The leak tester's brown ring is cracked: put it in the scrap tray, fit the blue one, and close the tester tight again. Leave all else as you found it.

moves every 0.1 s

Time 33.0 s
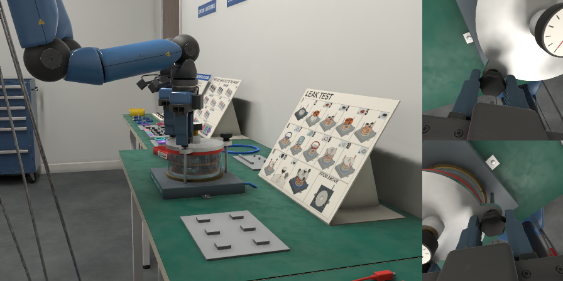C510 R483552524500600500487500401035e413499486 L472552562500600500487500401035e393496576

R501500500500442500500 L501500500500442500500
R501500500500443500500 L501500500499443499500
R501500500500443500500 L501500500499443499500
R501500500500443500500 L501500500499443499500
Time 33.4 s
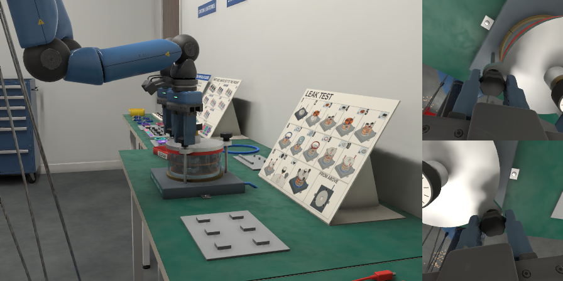C510 R483552524501600500568499427035e412499486 L472552562500600500568500427035e393496576

R501500500500443500500 L501500500499443499500
R501500500500443500500 L501500500499443499500
R501500500500443500500 L500500500500443499500
R500500500500443500500 L500500500500443499500
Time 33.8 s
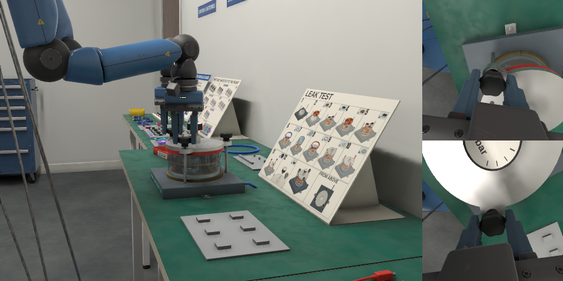C510 R483552523501600500600499505035e412500486 L472552562500600500600500505035e393496576

R500500500500443500500 L500500500500443499500
R500500500500443500500 L500500500500443499500
R500500500500443500500 L500500500500443499500
R500500500500447500500 L500500500499447500500
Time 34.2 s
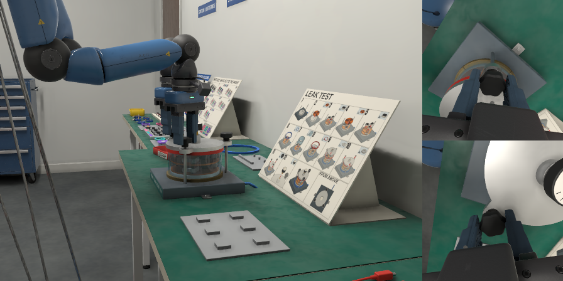C510 R483552524500600500561499579035e413499486 L472552562501600500561499579035e393496576

R500499500500467500500 L500499500499467500500
R500497501500488500500 L500497500500488500500
L500497500
R499498500 L500498500
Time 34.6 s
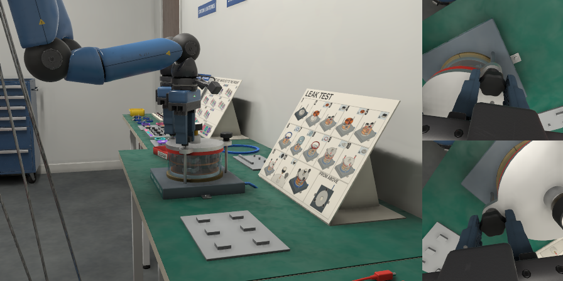C510 R483551524500600500534500594035e413499486 L472551562501600500534500594035e393496576

hold
hold
hold
hold
R500495500 L500493500
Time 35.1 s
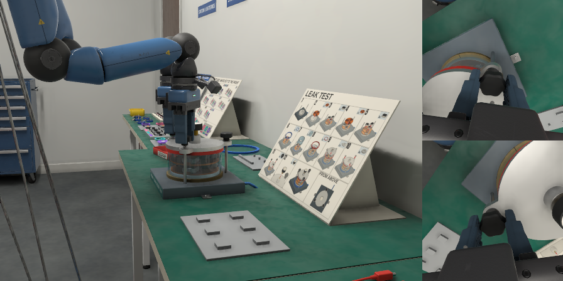C510 R483551524500600500535500594035e413499486 L472551562501600500535500594035e393496576

R500489499500501500500 L500486500500501500500
R501487497500504500500 L502482504500508500500
R502488494500508500500 L505483508500517500500
R503489490500514500500 L508490514500529500500
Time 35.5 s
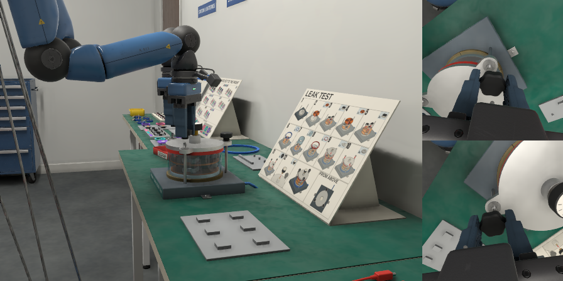C510 R484546522500600500541499591035e413499486 L473544564501600500547500588035e394496577

R504491487500519500500 L511497520501540500500
R505497483499525501500 L513500522501545500500
R506502480499531501500 L514500522501546500500
R506506480500534500500 L513502521500547500500
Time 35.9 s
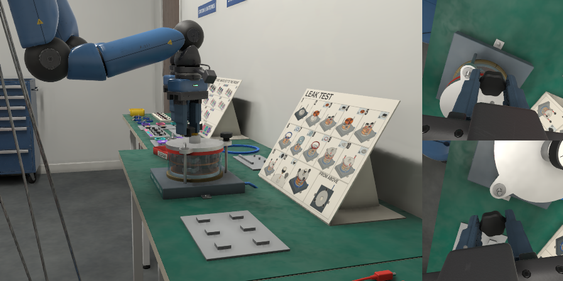C510 R486544515500600500572500570035e413499485 L478544573501600500591499542035e399494579

R506509481500535499500 L512504519500547500500
R505510483499536500500 L510506517501547500500
R504512485500536500500 L509507515501547500500
R504514487500535500500 L508511513500547500500
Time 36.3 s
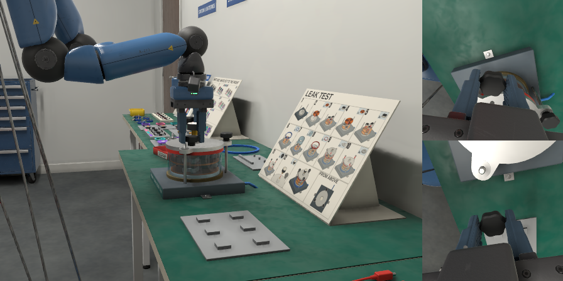C510 R488549507500600500598500522035e413500483 L483546581500600500596500472035e403492581

R503516488500535500500 L507513511500547500500
R503517491499536500500 L505515509500547499500
R502519493499536500500 L504517507501547499500
R502521494500536499500 L503520505501547500500
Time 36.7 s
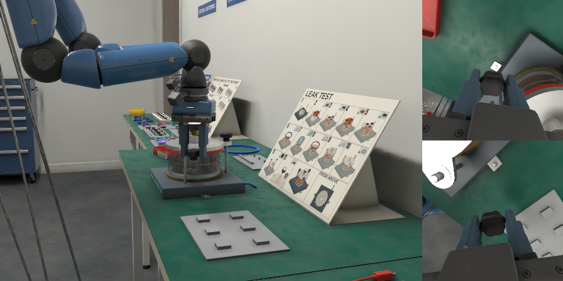C510 R490557503500600500595500468035e413500483 L486553585501600500554500416035e405491582

R501524496500535499500 L502522504500547500500
R500525498500535500500 L501524502500547500500
R500525498500535500500 L500525500500547500500
R500526499500535500500 L500526500501547499500
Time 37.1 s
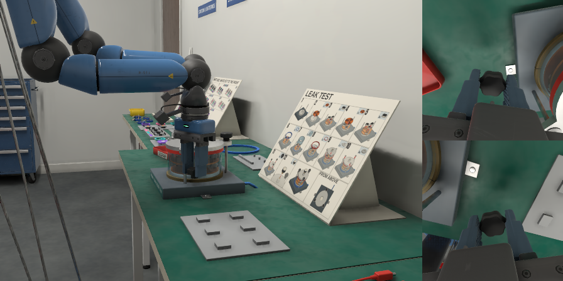C510 R490568502500600500565500424035e413500483 L486564586500600500485500401035e408490583

R500525500500533500500 L500526500500547499500
R500523500500528499500 L500525500500546500500
R500520500500523499500 L500524500501543500500
R500516500500516500500 L500522500501537500500
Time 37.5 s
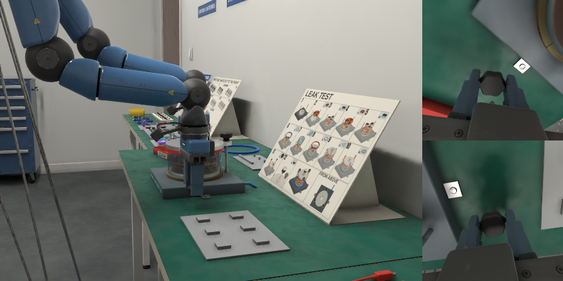C510 R490579502500600500526500404035e415499483 L486576586500600500425500434035e412488583

R500513500500510500500 L500519500500530500500
R499510500 L500516500500517500500
R499507500500502500500 L500513500500506499500
R500504500 L500508500500502499500
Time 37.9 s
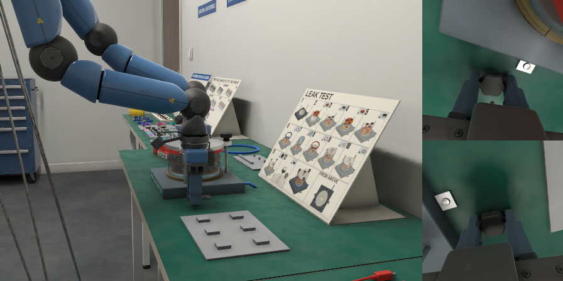C510 R490584502500600500517500401035e417499484 L486583586500600500409501458035e417484583

R500501500501500500510 L499503500500500500510
R500500500501499500509 L500500500500500500509
hold
hold
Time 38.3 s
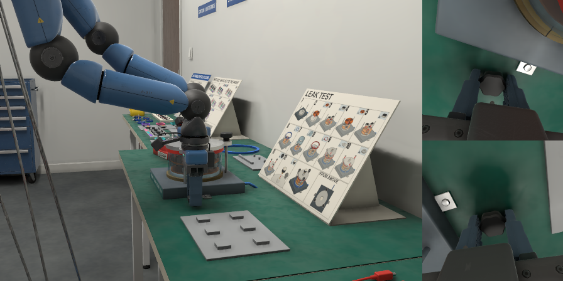C510 R490584502500600501517501401035e417499484 L486584586501600500409501458040e418484583

hold
hold
hold
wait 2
R500490500 L500493500
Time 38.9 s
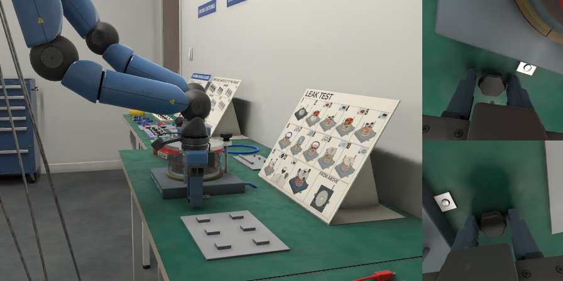C510 R490584502500600500517500401044e417499483 L486584586501600500409501458044e418484583

R500479500500501500507 L500485500500499500516
R499469500499507500500 L498481501500496500500
R499462500499515500500 L496479503500493500500
R500456502500528500500 L494478504500488500500
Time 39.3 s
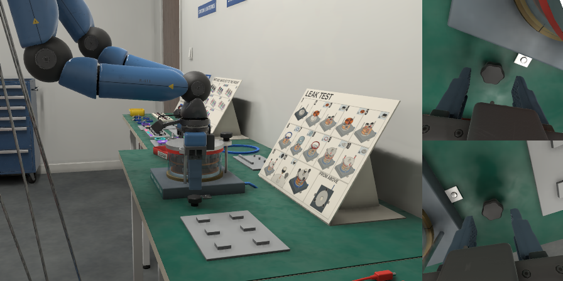C510 R490571502500600500506500400051e414500483 L486576586501600500412501453060e411488583

R501453505500540500500 L494478506500483500500
R504456510500545500500 L493480508500477500500
R507460515500546500500 L491481510499471500500
R509466521500547501500 L489482511499468501500
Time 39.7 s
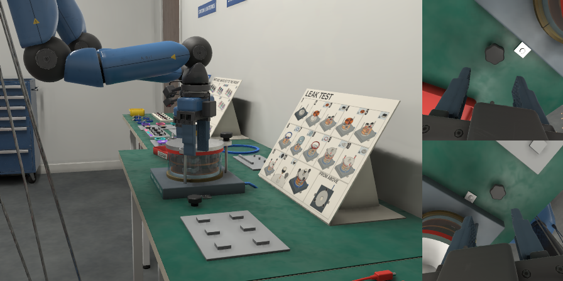C510 R492552506501600500444500417051e415499484 L482567590501600500433501426060e404492584

R510471526500547501500 L489482511500468501500
R513478531500547500500 L490481511500468500500
R515484536500547500500 L489481511500469500500
R517490543500546500500 L490482510500470500500
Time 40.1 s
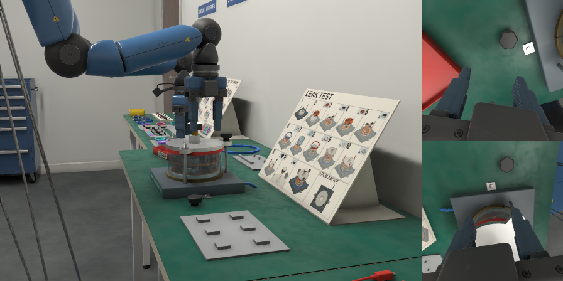C510 R497542519500600499403500474051e424497489 L478559595501600500475500403060e398495585

R519495547501546500500 L491484510500471500500
R520498549501546500500 L492486509500475501500
R520501548500544500500 L493488507499480501500
R518502543500539499500 L495490505500485500500
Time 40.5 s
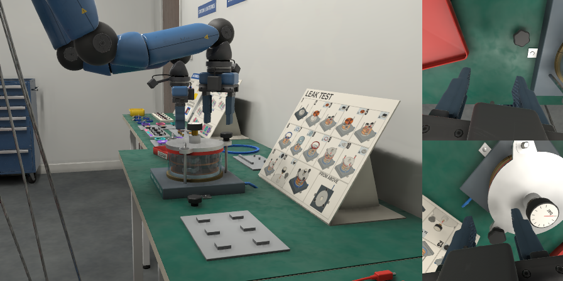C510 R506541540500600499409500541051e437490501 L474552598501600500514500401060e395496586

R514503535501532499500 L496493504500488500500
R509505523501522499500 L496495503500492500500
R505505513500513500500 L497496501500495500500
R503503506500506500500 L499498500500497500500
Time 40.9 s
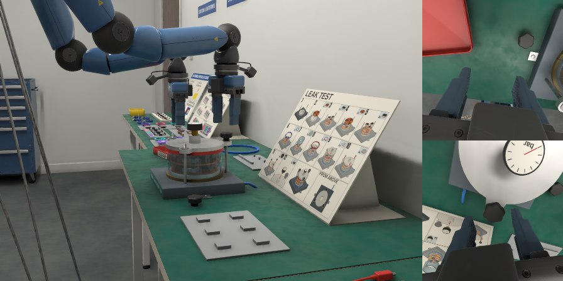C510 R510543552500600499429500571051e443484508 L473550600501600500527500404060e393496586

R502501502501502499500
R500501500 L500500500
hold
R500500500500500500500
hold
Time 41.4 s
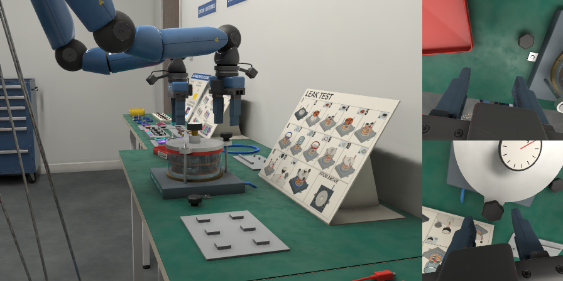C510 R510544552500600500431500572051e443484508 L473550600501600500528500404060e393496586

R500501500500500500493
R500511500
R500521500
R500521500
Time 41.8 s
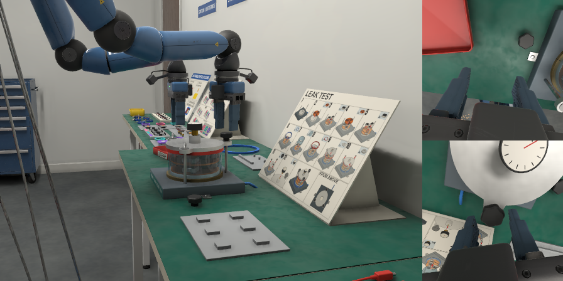C510 R510549553500600500431500572044e444483509 L473550600501600500528500404060e393496586

R500516500
R500509499
R500503499500500500467 L499499500
hold
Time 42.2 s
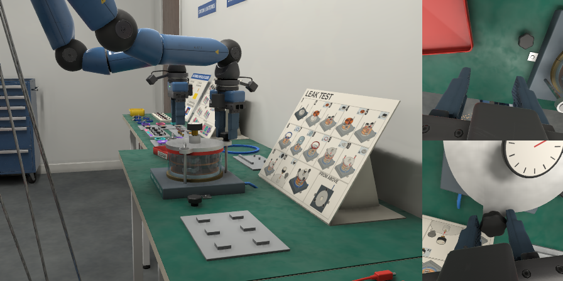C510 R511553552500600500431500572036e444483509 L473550600501600500528500404060e393496586

R500500500
hold
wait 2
R500500500500476500500
R500500500500451500500
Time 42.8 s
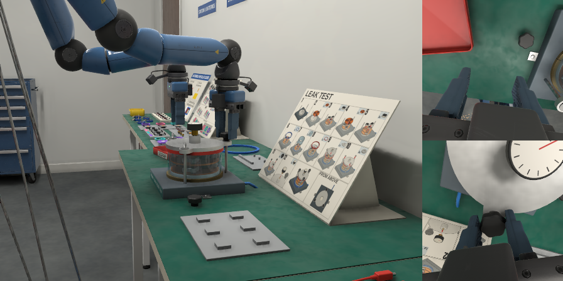C510 R511553552500600500421500562035e445483509 L472550600501600500528500404060e393496586

R500500500500442500500
R500500500500442500500
R500500500500443500500
R500500500500443500500
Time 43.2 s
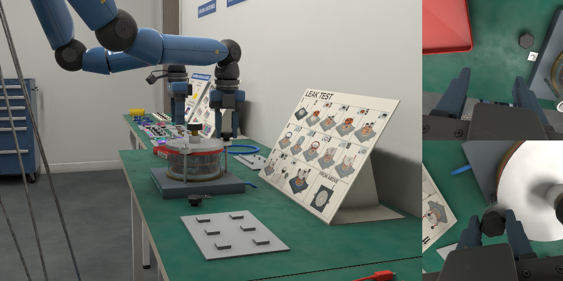C510 R511553552500600500402500479035e444483509 L472550600501600500528500404060e393496586

R500500500500443500500
R500500500500443500500
R500500500500443500500
R500500500500442500500
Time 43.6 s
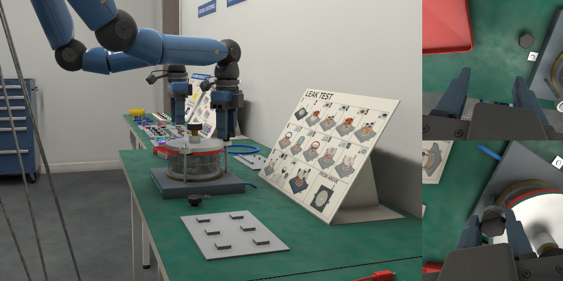C510 R511553552501600500453500412035e444483509 L472550600501600500528500404060e393496586

R500500500500442500500
R500500500500443500500
R500500500500443500500
R500500500500443500500
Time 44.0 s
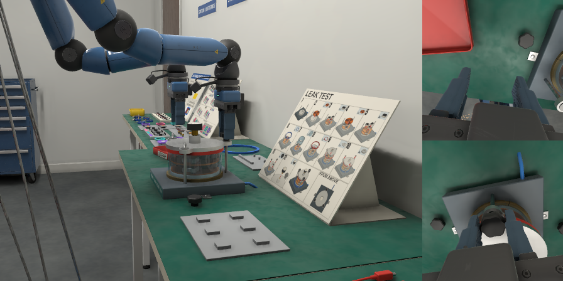C510 R511553552501600500538500407035e444483509 L472550600501600500528500404060e393496586

R500500500500443500500
R500500500500443500500
R500500500500443500500
R500500500500443500500
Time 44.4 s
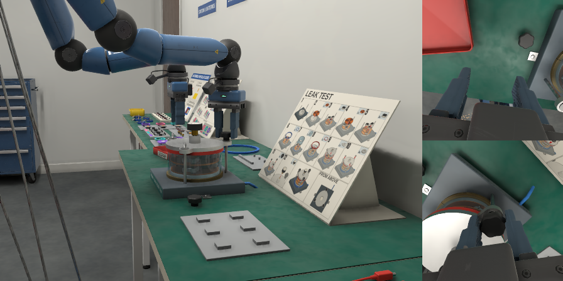C510 R511553553500600500595500469035e444483509 L472550600501600500528500404060e393496586

R500500500500443500500
R500500500500442500500
R500500500500443500500
R500500500500443500500
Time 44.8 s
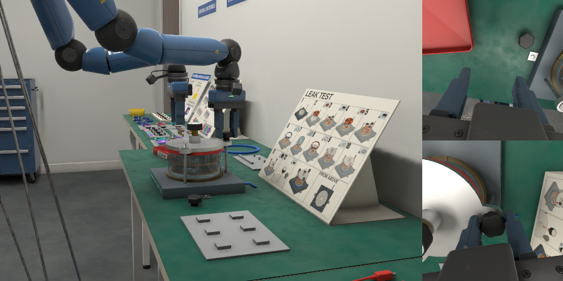C510 R511553553500600500585500553035e444483509 L472550600501600500528500404060e393496586

R500500500500443500500
R500500500500446500510
R500500500500466500506
hold
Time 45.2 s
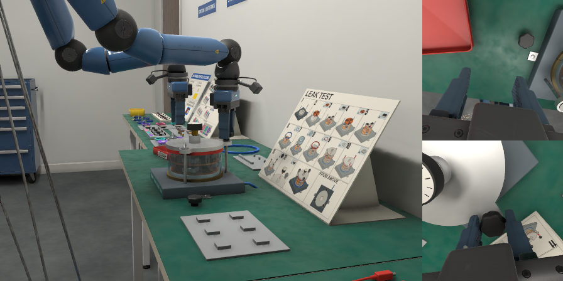C510 R511553553500600500529500596037e444483509 L472550600501600500528500404060e393496586

R500500500500498500500
R500499500500503500500
R500499500500523500500
R500500500500545500500
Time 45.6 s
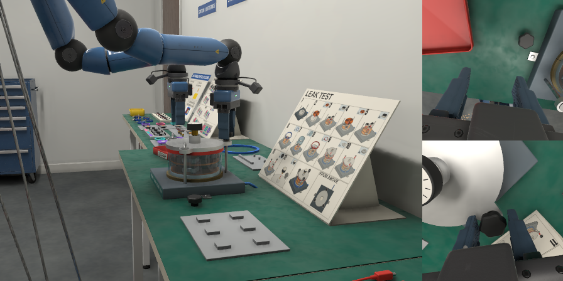C510 R511553553500600500541500591041e444483509 L472550600501600500528500404060e393496586

R500500500500554500500
R500500500500555500500 L500500500
R499500499500555500500
R499500499499555500500
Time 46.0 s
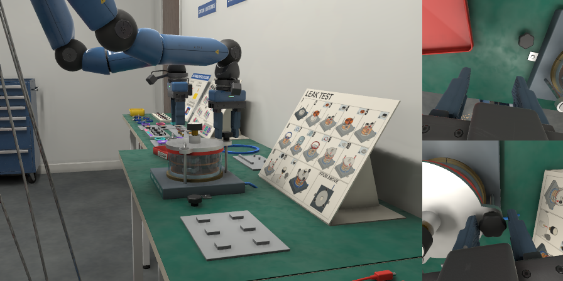C510 R511553552500600500595500531041e444483509 L472550600501600500528500404060e393496586

R500499500499556500500
R500499501500556500500
R500500500500555500500
R500500500500555500500
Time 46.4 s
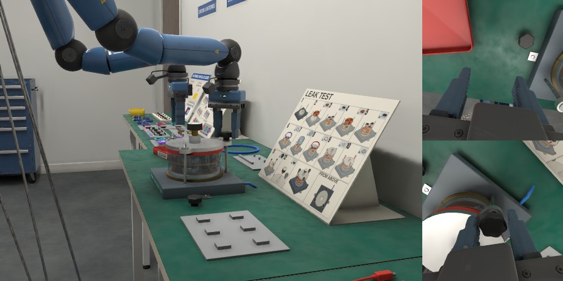C510 R511553553500600500586500449041e445483509 L472550600501600500528500404060e393496586

R500499500500555500500
R500499500500555500500
R500500500500556500500
R499500500500556500500
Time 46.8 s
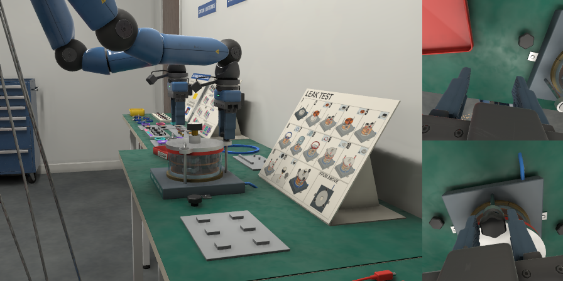C510 R511553553500600500519500402041e445483509 L473550600501600500528500404060e393496586

R499500500500555500500
R500500500500555500500
R500499499500555500500
R500499499500555499500
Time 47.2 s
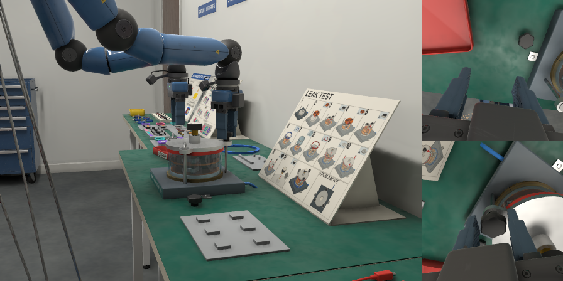C510 R511553552500600500439500420041e445483509 L472550600501600500528500404060e393496586

R500500500500555500500
R500500501500555500500
R500500500500555500500
R499500500500555500500
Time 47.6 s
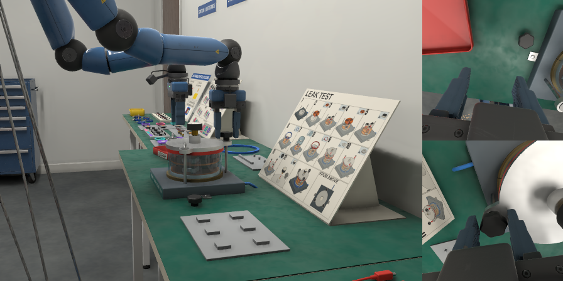C510 R511553553500600500400500493041e445483509 L472550600501600500528500404060e393496586

R500499500500555500500
R500499500500551500483
R500500500500532500500
hold
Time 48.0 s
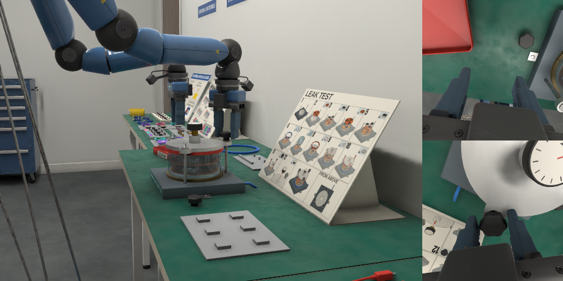C510 R511553553500600500419500558041e445483509 L472550600501600500528500404060e393496586

hold
hold
hold
hold
hold
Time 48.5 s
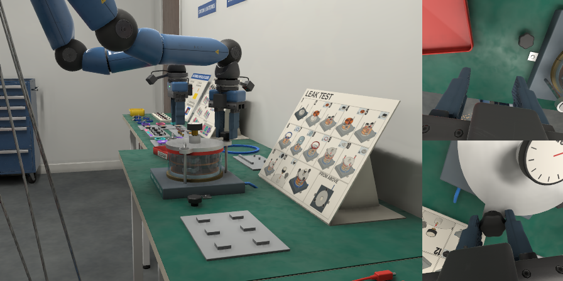C510 R511553553500600500419500559035e445483509 L472550600501600500528500404060e393496586

R500499499500476500500
R500499499500452500500
R500499499500444500500
R500499500500443500500
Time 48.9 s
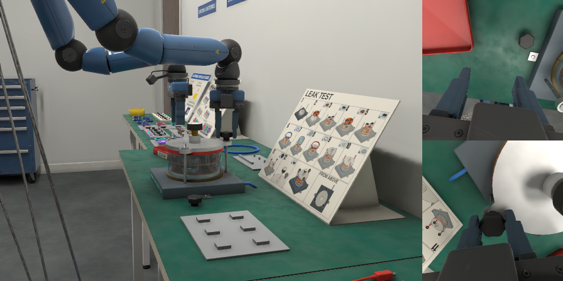C510 R511553553500600500400500495035e445483509 L472550600501600500528500404060e393496586

R500499500500443500500
R500499500500443500500
R500499499500443500500
R500499499500442500500
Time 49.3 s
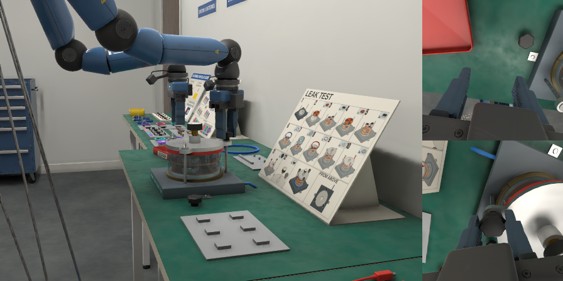C510 R511553553500600500440500420035e444483509 L473550600501600500528500404060e393496586

R500499500500443500500
R500499500500443500500
R500499500501443500500
R500499500500443500500
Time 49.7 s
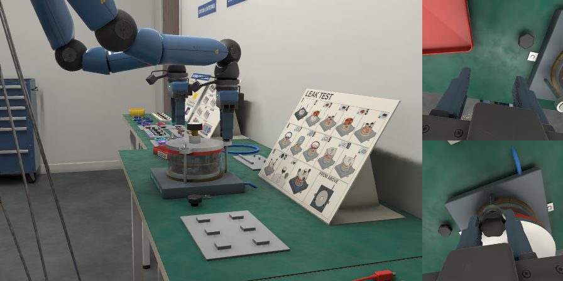C510 R510553552500600500522500403035e444483509 L473550600501600500528500404060e393496586

R500499500500443500500
R500499500500443500500
R500499500500443500500
R500499500500443501500
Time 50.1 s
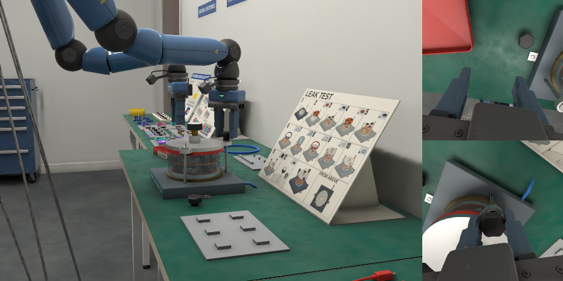C510 R511553552501600500589499454035e444483509 L473550600501600500528500404060e393496586

R500499500500443500500
R500499500500442500500
R500499500500443501500
R500499500500443501500
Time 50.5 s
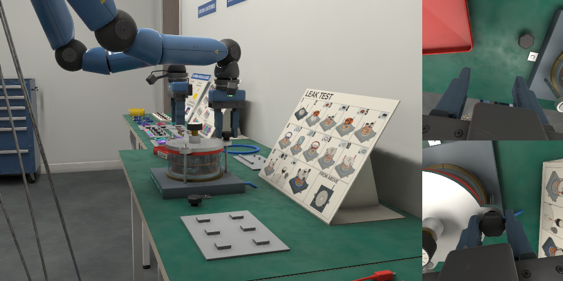C510 R511553552501600500592499539035e444483509 L472550600501600500528500404060e393496586

R500499500500443501500
R500499500500443501500
R500499500500443501500
R499499500500447501510
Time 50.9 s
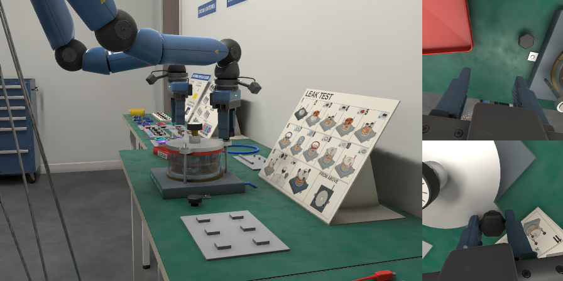C510 R511553552500600500530500595035e444483509 L472550600501600500528500404060e393496586

R499499500500467500507
R499499500500488500500
hold
R500499500500503500500
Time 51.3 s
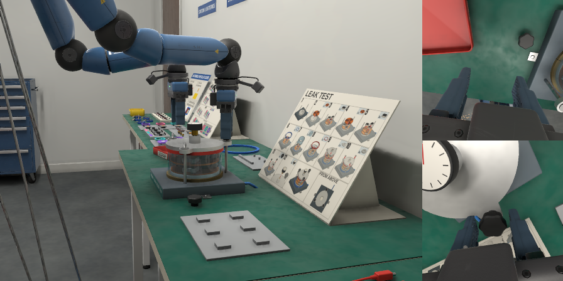C510 R511553553500600500511500599042e444483509 L473550600501600500528500404060e393496586

R500500500500523500500
R500500500500544500500
R500500500500554500500
R499500499500555500500
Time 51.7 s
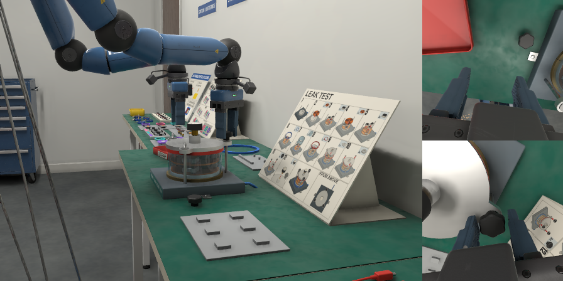C510 R511553553501600500570499572042e444483509 L473550600501600500528500404060e393496586

R499500499500555500500
R500500500500556501500
R500500500500556501500
R500499500500555500500
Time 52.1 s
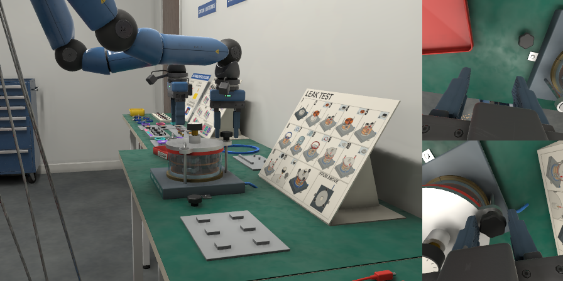C510 R511553552500600500600500495042e445483509 L472550600501600500528500404060e393496586

R500499500500555500500
R499500500500555500500
R499500500500555500500
R500500500500556500500
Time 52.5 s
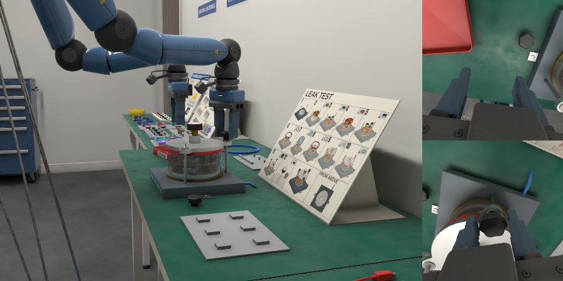C510 R511553552500600500563500423042e444483509 L472550600501600500528500404060e393496586

R500499500500556500500
R500499500500555500500
R500500500500555500500
R500500500500555500500
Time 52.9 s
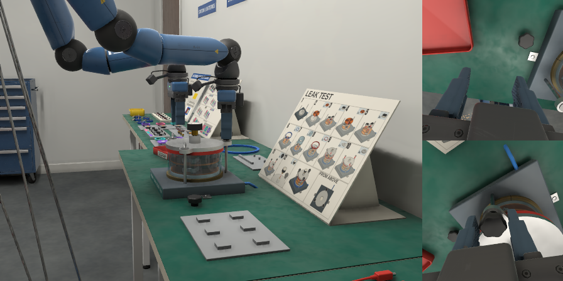C510 R511553552500600500484500401042e444483509 L472550600501600500528500404060e393496586

R500500500500555500500
R500499500500555500500
R500499500500556500500
R500500500500556500500
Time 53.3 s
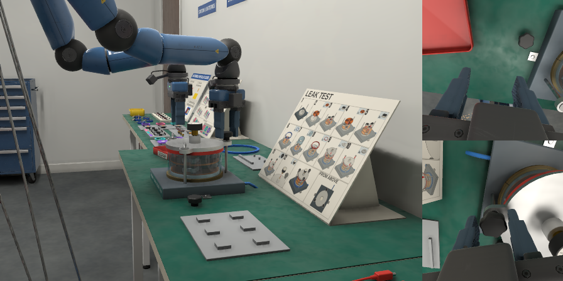C510 R511553553500600500415500447042e444483509 L472550600501600500528500404060e393496586

R499500500500555500500
R499499500500555500500
R500500500500555500500
R500500500500552500482
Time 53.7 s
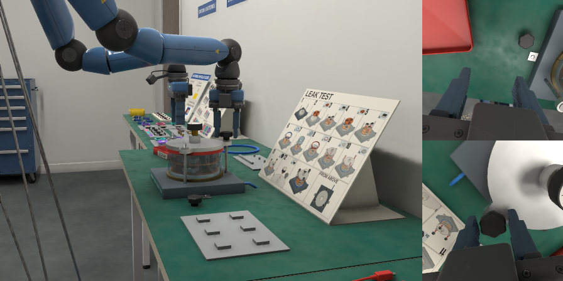C510 R511553553500600500404500527042e445483509 L472550600501600500528500404060e393496586

R500499500500532500500
hold
hold
hold
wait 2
